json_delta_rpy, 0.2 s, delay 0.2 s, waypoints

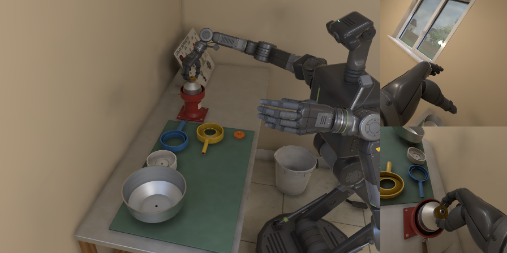R 497 -576 224, 0 0 -100, 89 46 0, 35, tips 15 21 125, 23 71 125, 6 71 125, -10 40 66, -21 39 60. L 415 308 601, 66 -75 -10, -72 -59 -36, 96, tips 15 12 123, 21 -106 124, 4 -106 125, -13 -107 122, -28 -104 102. Base. Camera 718 999 1064, -10 -80 -59, -99 15 -3

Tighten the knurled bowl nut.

{"right": {"position": {"x": 0.3, "y": -0.1, "z": -0.2}, "rotation": {"roll": 0.1, "pitch": 0.3, "yaw": -0.2}, "grip": 0.14, "thumb": {"thumb_x": 2.7, "thumb_y": 33.5, "thumb_z": -10.8}, "index": {"index_x": -1.7, "index_y": -18.4, "index_z": -4.4}, "middle": {"middle_x": -1.0, "middle_y": -17.5, "middle_z": -6.3}, "ring": {"ring_x": 0.0, "ring_y": 0.5, "ring_z": -2.5}, "little": {"little_x": 0.0, "little_y": 0.0, "little_z": -2.6}}, "left": {"position": {"x": -0.2, "y": 0.4, "z": 0.0}, "rotation": {"roll": 0.0, "pitch": 0.2, "yaw": 0.1}}, "base": {"forward": 0.1, "left": -0.2, "turn_left": 0.0}}
